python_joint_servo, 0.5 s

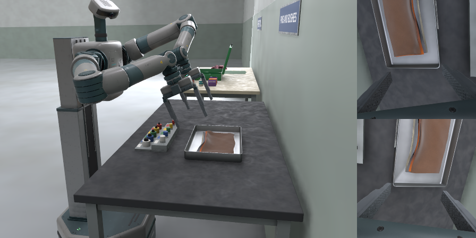R joints 78 66 -70 125 72 -88 -33, 576 -357 172, 40 0 -92, 92 0 40, 115. L joints 116 7 -114 112 82 -67 16, 575 -45 171, 41 0 -91, -91 0 -41, 115. Torso joints 663. Base. Camera 749 -1608 534, -17 95 -28, 98 17 -1
right.servo_j([1.368, 1.159, -1.215, 2.190, 1.252, -1.533, -0.581])
right.gripper.move(0.115)
left.servo_j([2.019, 0.127, -1.984, 1.957, 1.434, -1.177, 0.281])
left.gripper.move(0.115)
torso.move(0.663)
base.move(0.000, 0.000, 0.000)

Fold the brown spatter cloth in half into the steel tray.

right.servo_j([1.461, 1.182, -1.178, 2.045, 1.467, -1.675, -0.746])
right.gripper.move(0.128)
left.servo_j([2.062, 0.261, -1.926, 1.947, 1.670, -1.211, 0.059])
left.gripper.move(0.128)
